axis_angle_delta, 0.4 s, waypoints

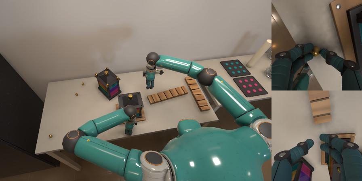R 539 55 165, 0 1 -100, -100 8 0, 12, tips 0 -15 145, 12 14 146, -12 14 146. L 324 239 19, -1 1 -100, 86 -51 -1, 13, tips 0 16 146, 12 -15 147, -12 -14 147. Base. Camera -37 334 953, 56 -19 -80, -28 -96 3

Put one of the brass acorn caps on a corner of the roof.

right position: 0.0 0.0 0.0; gripper: 1.2; thumb: 0.0 0.0 0.0; index: 0.0 0.0 0.0; middle: 0.0 0.0 0.0
left position: 0.0 0.0 0.2; gripper: 0.0; thumb: 0.0 -1.5 -0.6; index: 0.0 1.2 -0.5; middle: 0.0 1.3 -0.5
base: 0.0 0.0 0.0
